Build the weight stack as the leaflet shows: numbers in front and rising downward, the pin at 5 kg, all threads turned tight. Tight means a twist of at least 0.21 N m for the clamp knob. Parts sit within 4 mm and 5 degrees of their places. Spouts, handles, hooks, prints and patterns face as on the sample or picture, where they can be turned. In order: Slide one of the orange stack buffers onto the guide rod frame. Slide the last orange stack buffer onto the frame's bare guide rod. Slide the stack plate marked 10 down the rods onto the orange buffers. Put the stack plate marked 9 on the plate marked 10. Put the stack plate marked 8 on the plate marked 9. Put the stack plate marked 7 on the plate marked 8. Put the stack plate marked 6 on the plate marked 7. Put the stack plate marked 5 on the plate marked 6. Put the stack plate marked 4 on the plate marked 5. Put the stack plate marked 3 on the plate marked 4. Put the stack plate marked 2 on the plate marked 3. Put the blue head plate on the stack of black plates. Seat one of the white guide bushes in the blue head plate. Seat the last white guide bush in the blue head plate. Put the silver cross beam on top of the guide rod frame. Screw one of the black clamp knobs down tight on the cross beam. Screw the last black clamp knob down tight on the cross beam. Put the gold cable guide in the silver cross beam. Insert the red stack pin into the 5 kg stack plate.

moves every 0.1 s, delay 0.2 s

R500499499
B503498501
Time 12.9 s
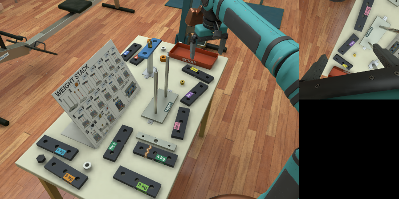C545 R556647459500600500403500474110

B511491503
B522482506
B533473509
B542467512
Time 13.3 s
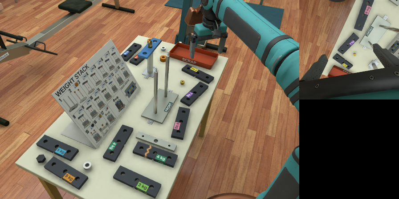C545 R556646461500600500404500473110

B548462514
B551459515
B551459515
B548462514
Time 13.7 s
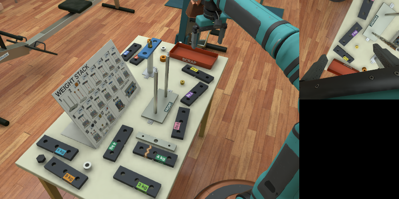C545 R560647483500600500405500470110

B543466512
B535472510
B526479507
B514488504
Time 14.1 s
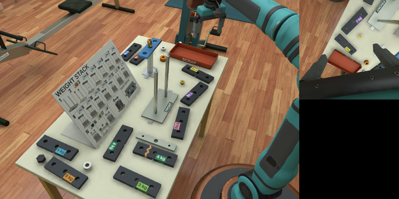C545 R564647503500600500406500466110

hold
hold
hold
hold
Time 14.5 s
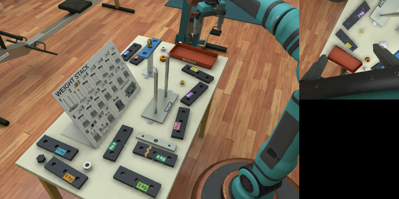C545 R565647506500600500406500466110

hold
hold
hold
R495506506500501500460
R488514515500501500460
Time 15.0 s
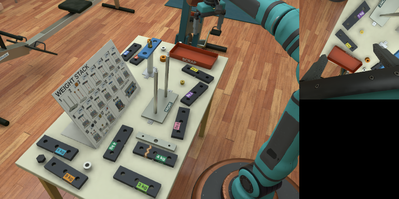C545 R564647506500600500406500466110

R479525529498503500463
R472532541497506500500
R470538551496509499500
R470541557495511499500
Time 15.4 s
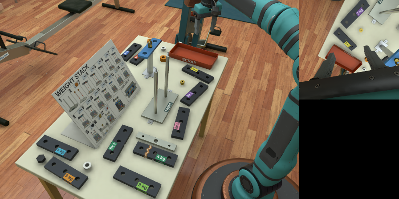C545 R561651511500600499406500467061

R474544559493512499500
R478546559492512499500
R480548558491512499500
R479549556490511499500
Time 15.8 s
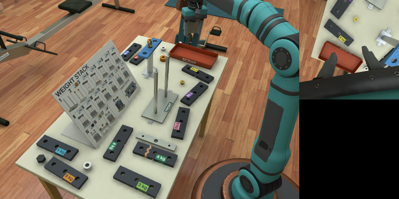C545 R551664529501600493402499478060

R474551551489510499500
R467553545488508499500
R459554536488506499500
R453554528489505499500
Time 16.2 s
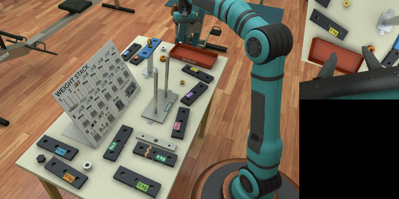C545 R543681549501598481400499492060

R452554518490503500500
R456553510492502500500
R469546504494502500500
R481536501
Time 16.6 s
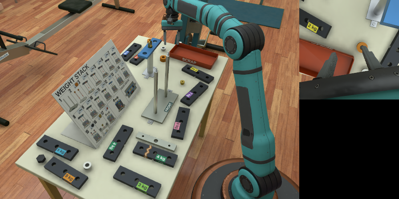C545 R528700560500595468400500498060

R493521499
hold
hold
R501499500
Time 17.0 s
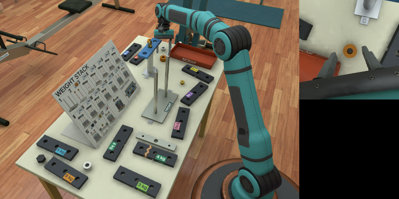C545 R519715561500593462400500500060

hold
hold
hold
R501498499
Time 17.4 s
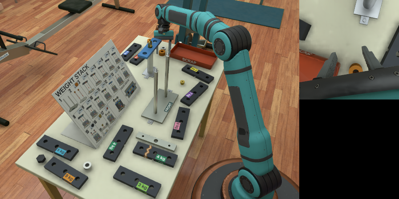C545 R519715561500593463400500500060

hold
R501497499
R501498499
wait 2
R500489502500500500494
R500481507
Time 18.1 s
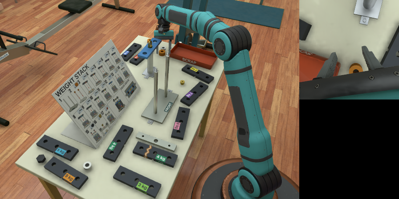C545 R519715561500593463400500500060

R498477516
R497481525
R497494532
R499506533
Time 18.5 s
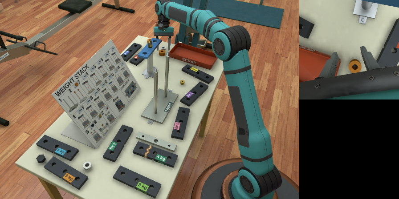C545 R519709564500593463400500500054

R500517526
R501521517500499500500
R500515508
hold
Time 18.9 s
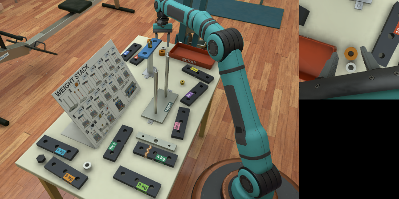C545 R518712575500593462400500500054

hold
R501498499
hold
R501500499
R501508500
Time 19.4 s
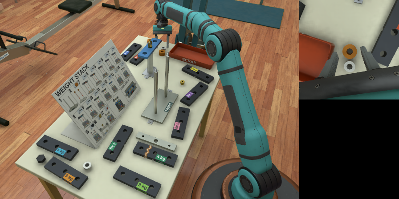C545 R518715576500593463400500499054

R501516500500501501500
R501523500
R501523500
R501516499
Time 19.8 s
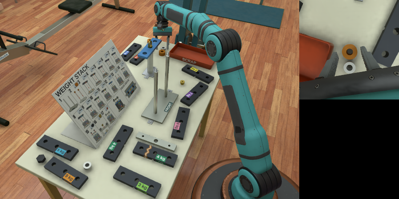C545 R518719576500593463400500500054

hold
hold
R501499499500500500482
hold
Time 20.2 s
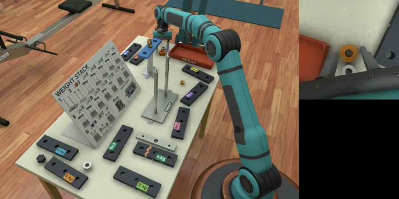C545 R518724576499593462400499500054

hold
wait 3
R501488499
R501476498
R505459491500501500500
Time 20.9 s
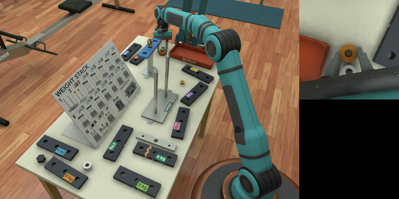C545 R518724576499593462400499500038

R510448483
R518440470500502500500
R524438461500503500500
R526439452499504500500
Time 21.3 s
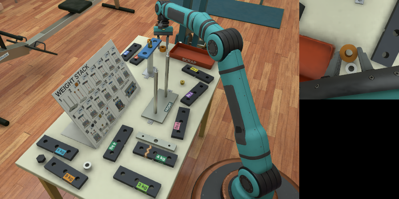C545 R520711573499593462400500501038

R525442448499505500500
R521444444499505500500
R517444442500506500500
R511444440500507501500
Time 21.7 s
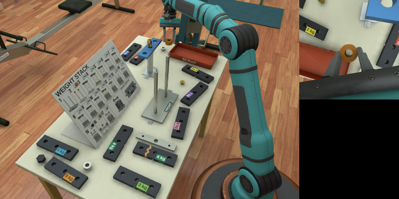C545 R528693560498592462400499505038

R506444439500507500500
R500446438500508500500
R495447438500508500500
R491449436500509500500
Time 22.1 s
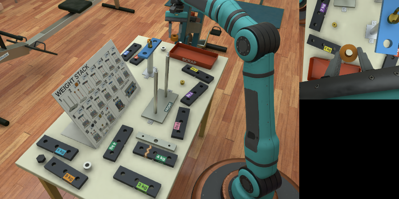C545 R532675540494592462401499513038

R489450436499509500500
R485454433499510500500
R483458432500510500500
R480466430500511500500
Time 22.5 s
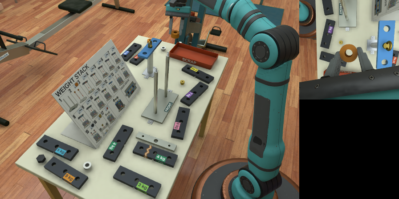C545 R530658518491593463403499523038

R480475430500511500500
R482490438500510500500
R486503448500508500500
R492516464500506500500
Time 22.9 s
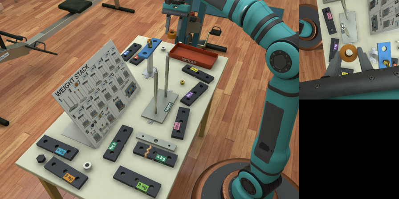C545 R523645495487593465406500535038

R496520478
R499516490
R500508496
hold
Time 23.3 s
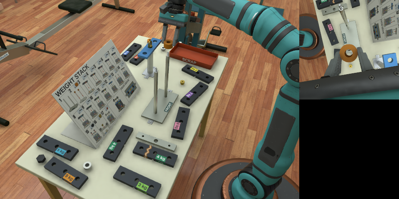C545 R519650480484593466410500543038

hold
hold
R502506499500501500500
R502514498
R502520498
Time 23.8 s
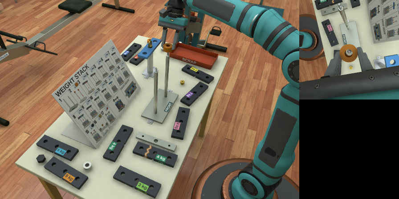C545 R519651480484593466410500543038

R501521499
R501520499
R501522500
R501530499500500500500
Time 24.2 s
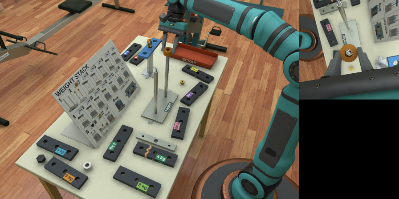C545 R519658479484593466410500544038

R501539499499500499500
R501546499
R501547500499500498500
R501546499
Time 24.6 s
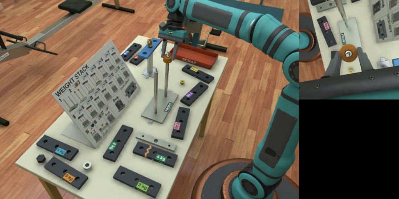C545 R519667479484593466410500543038

R501545499
R501544499
R501543499
R501543499
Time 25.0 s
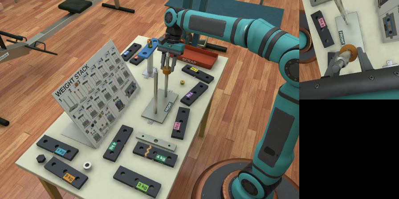C545 R519683479486592465410502543038

R501543499
R500543500
R500543500
R501543499
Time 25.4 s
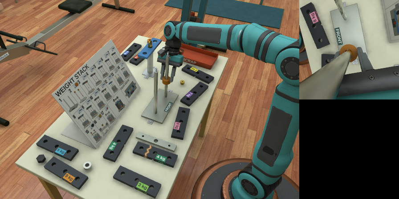C545 R519701479486592465410502543038

R501541499
R501535499
R501526499
R501514500
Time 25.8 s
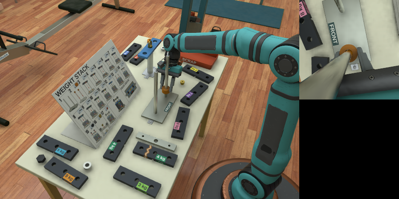C545 R519716479486592465410503543038

R501506500
hold
hold
hold
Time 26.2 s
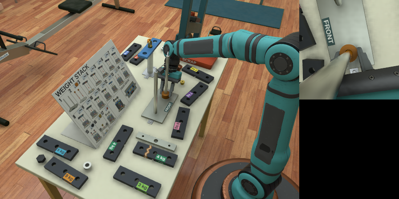C545 R519721479486593465410502543038

R501499499500500500526
hold
hold
hold
R499493502
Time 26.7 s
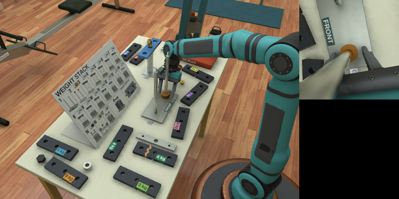C545 R519721479486593465410502543064

R497482506
R498470514500500500496
R503460522
R511458531500498501500
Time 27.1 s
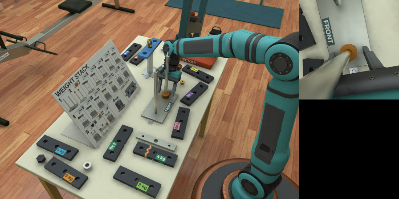C545 R519719480486593465410502543064

R518460541500494501500
R525466552500487501500
R531472562501480500500
R535477567501474500500
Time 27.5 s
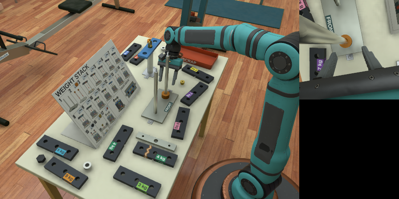C545 R522705492486592464408502540060

R536481569500470500500
R533484570500467501500
R528487572500465501500
R520490572500463500500
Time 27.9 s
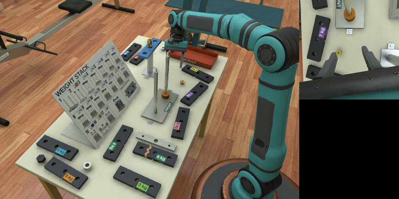C545 R532698511495593463401501516060

R511493571500461500500
R500496571500460500500
R491499570500459500500
R483502568500459500500
